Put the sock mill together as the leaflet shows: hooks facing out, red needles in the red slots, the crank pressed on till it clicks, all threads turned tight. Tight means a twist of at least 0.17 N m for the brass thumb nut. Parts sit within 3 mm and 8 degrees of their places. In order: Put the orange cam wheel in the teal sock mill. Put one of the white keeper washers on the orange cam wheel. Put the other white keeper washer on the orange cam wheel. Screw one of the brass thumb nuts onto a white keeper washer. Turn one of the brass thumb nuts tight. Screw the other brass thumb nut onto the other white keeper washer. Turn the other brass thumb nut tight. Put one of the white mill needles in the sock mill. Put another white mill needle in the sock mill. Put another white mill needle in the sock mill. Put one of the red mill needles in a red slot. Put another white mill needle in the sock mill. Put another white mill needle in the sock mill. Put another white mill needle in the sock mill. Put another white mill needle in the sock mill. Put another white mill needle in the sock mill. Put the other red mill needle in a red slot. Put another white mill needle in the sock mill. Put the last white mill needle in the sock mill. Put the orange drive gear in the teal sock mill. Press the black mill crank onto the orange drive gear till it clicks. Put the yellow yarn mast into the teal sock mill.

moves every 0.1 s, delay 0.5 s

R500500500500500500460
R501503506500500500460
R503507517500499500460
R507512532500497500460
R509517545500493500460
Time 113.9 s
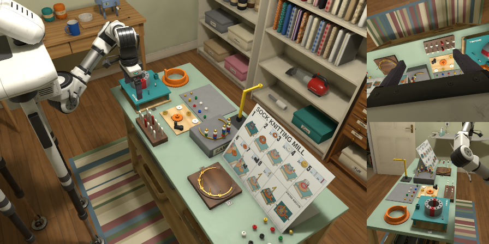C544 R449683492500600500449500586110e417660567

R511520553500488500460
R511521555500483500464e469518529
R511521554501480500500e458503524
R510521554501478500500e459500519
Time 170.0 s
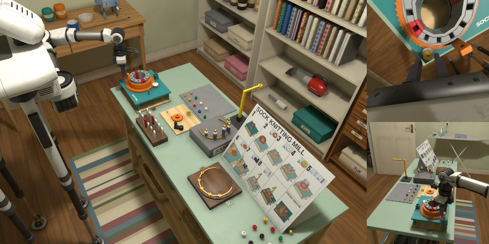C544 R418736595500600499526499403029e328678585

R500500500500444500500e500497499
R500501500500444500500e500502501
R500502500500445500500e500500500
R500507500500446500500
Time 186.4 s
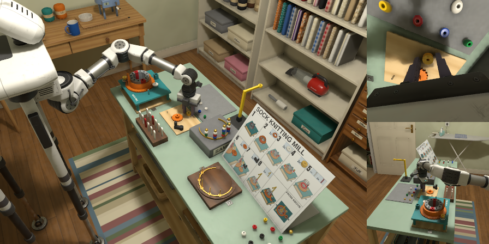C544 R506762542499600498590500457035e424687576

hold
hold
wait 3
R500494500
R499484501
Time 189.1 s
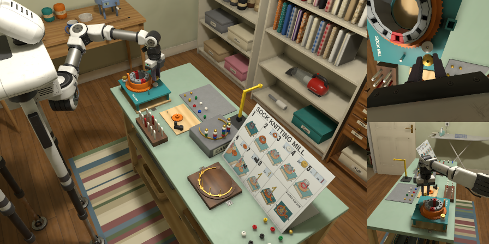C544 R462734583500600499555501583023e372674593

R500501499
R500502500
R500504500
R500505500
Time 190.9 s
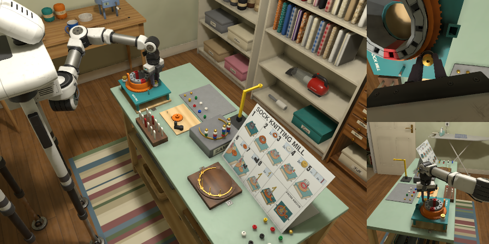C544 R461742584500600499570501572023e371678595

R500501499500558500500
R500501499500558500500e501515503
R500501499500558500500
R500501499500559500500
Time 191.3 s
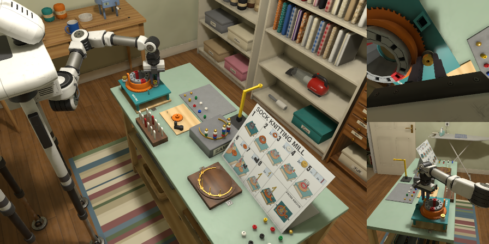C544 R461742584500600499600500500023e372684596

R499501499500559500500
R499501499499558500500
R499501499499558500500
R499501499500559500500
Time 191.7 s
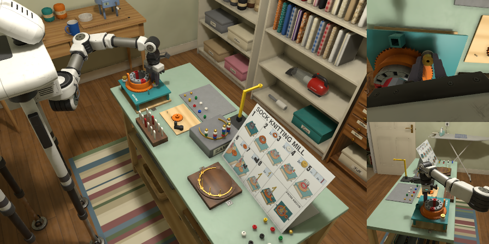C544 R461742584500600499565499424023e372690598

R499501499500559500500
R499501499499558501500
R499501499500558501500
R499501500500558500500e498496500
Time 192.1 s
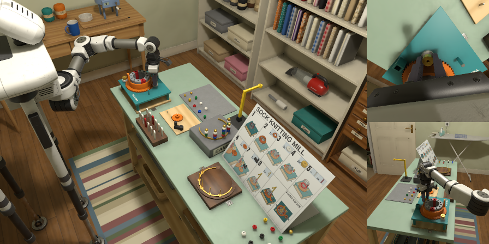C544 R461742584500600499485499401023e372694598

R499501500499558500500
R499501500500558500500
R500501500500558500500
R500501499500558501500
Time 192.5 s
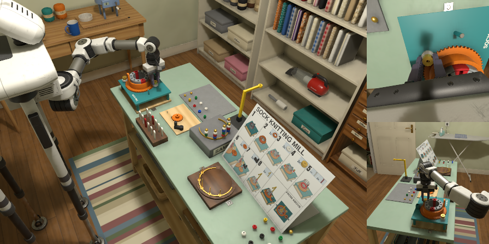C544 R461742584500600499415500447023e373697599

R500501500500558500500e499493499
R500501500499556500500
R500501500500547500500
R500501500500536500500
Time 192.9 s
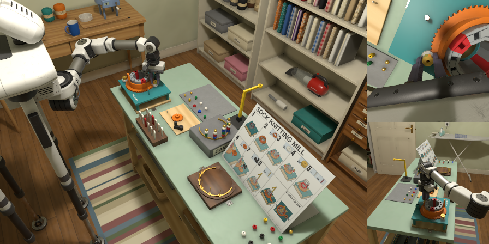C544 R461742584501600499405501530023e373697599

R500501499500520500500
hold
hold
R500501500500500500510
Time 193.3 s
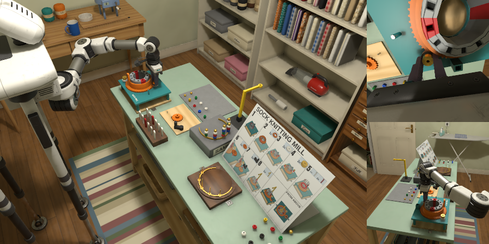C544 R461742584500600499460501592023e373697599

R500501500500500500506
hold
hold
hold
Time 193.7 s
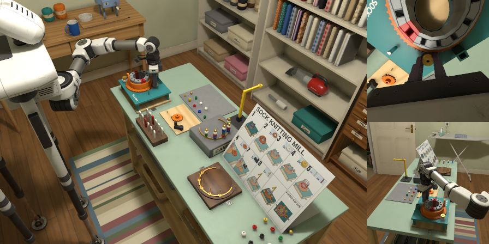C544 R461742584500600499493501600023e373698599

hold
R500500500500498500500
R500498500500491500500
R500494500500482500500
R500486500500470500500
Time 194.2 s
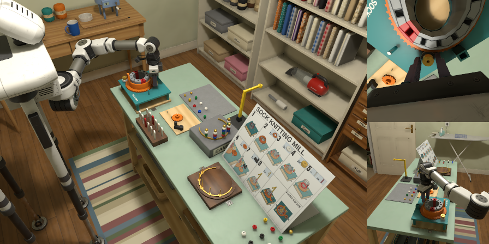C544 R461743584500600499493501600030e373698599

R500481500500461500500
R500486500500454500500
R500494500500450500500
R500499500500446500500e499485497
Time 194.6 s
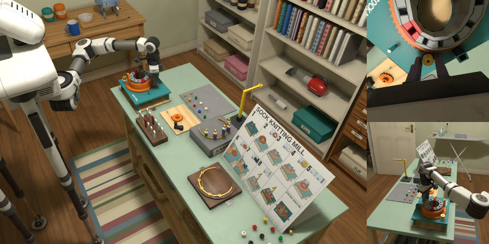C544 R461742584500600499484501599029e373698599

R500500500500444500500
R500500500500443500500
R501500500500442500500
R500500500500442500500
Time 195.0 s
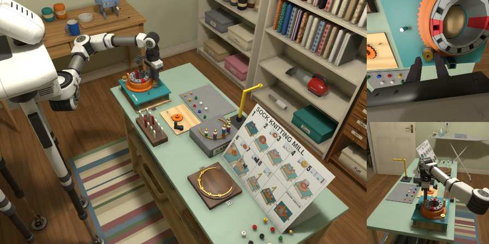C544 R461736584500600499431501572029e373692598

R500499500500443499500
R500500501500443499500
R500500500500443500500
R500500500500443500500e500494498
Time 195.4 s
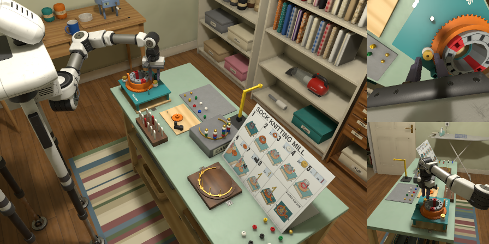C544 R461736584500600499400500497029e372686597

R500500500500443500500e500499500
R500500500500442500500
R500500500500442500500e500501500
R500499500500443499500
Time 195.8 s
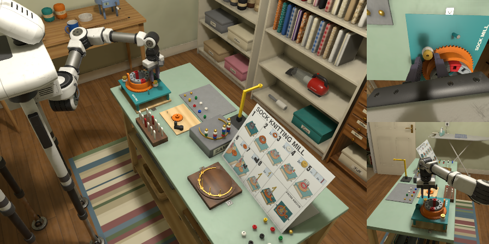C544 R461736584500600499437499423029e371680595

R500500500500443500500e500503501
R500499500500443500500e501503501
R501501500500443500500
R500500500500442500500e501500500
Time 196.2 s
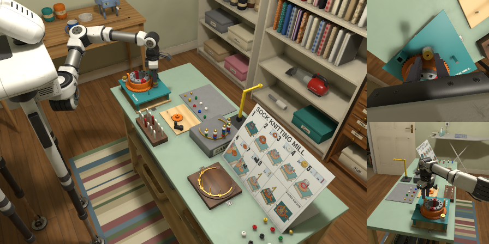C544 R461736584500600499517499401029e371677594

R500499500500442500500e500501501
R500500500500443500500e500497499
R500501500500445500500e501501500
R500505500500449500500e500503501
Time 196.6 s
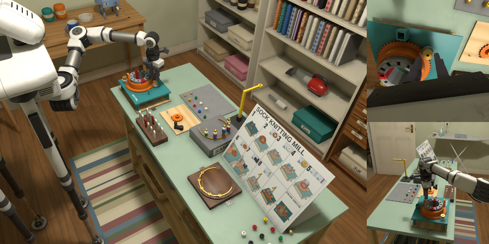C544 R461736584500600499585499447029e371679595

R500510501500454500500e500499500
R500513501500461500500
R500514500500468500500
R500510500500478500500
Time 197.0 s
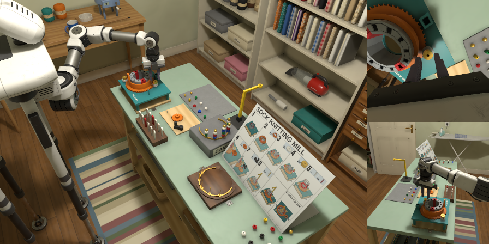C544 R461736584500600499596500529029e371677594

R500505500500486500500
hold
R500500500500498500500
hold
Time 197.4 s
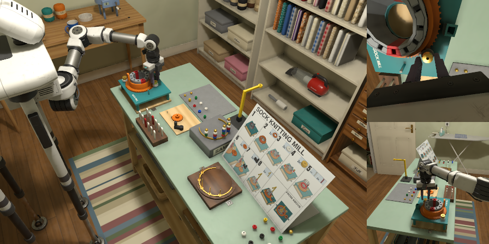C544 R461740584500600499559501581029e371677594

R500500500
R500500500500501500486
hold
R500500500500500500500
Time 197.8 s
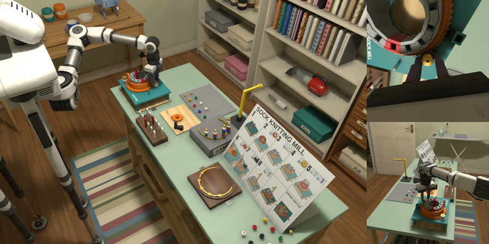C544 R461742584500600499544501590029e371676594

hold
hold
hold
R500500500500502500500
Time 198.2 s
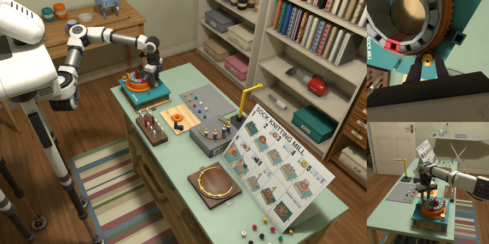C544 R461742584500600499544501590029e371676594

R500501500500513500500
R500501500500526500500
R500501500500540500500
R500501500500551500500
R500501499500556500500e500517505
